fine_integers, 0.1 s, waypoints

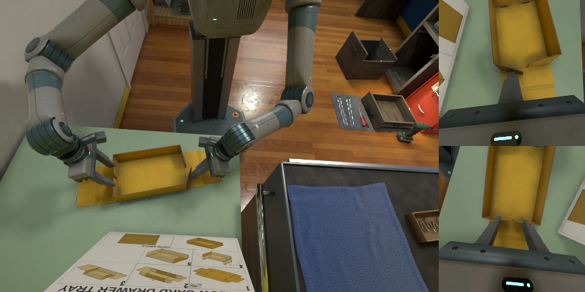R 530 -486 852, 1 21 -98, 100 1 1, 60. L 567 -205 820, 1 -50 -86, -100 -2 0, 0. Base. Camera 872 -250 1583, -47 18 -87, 21 97 9
53044,-48574,85226,-20965,-21274,-2344,6046,56714,-20541,81993,19444,-19118,5267,0,0,0,0

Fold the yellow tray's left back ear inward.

52885,-48486,83961,-20928,-21263,-2190,6318,55736,-24486,81712,19452,-19175,5242,0,-36,-42,2
